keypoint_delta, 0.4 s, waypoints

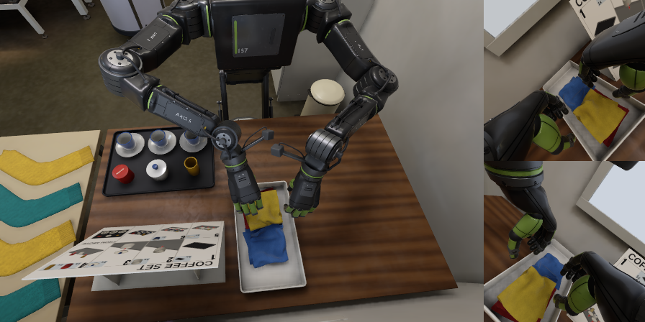R 39 638 192, 14 99 -6, 30 -10 -95, 37, tips 15 21 124, 21 73 125, 4 73 125, -13 73 122, -28 75 110. L 149 644 196, -6 98 21, 15 -20 97, 38, tips 15 -20 124, 21 -73 125, 4 -73 125, -13 -74 122, -27 -76 110. Base. Camera 802, 1 90 44, 100 -1 0

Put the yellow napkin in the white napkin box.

R493478536488501514496501491t500493500i500506500m500506500r500507500l500506500 L522479542505503501502502477t500506500i500494500m500493500r500494500l500494500 B500500500
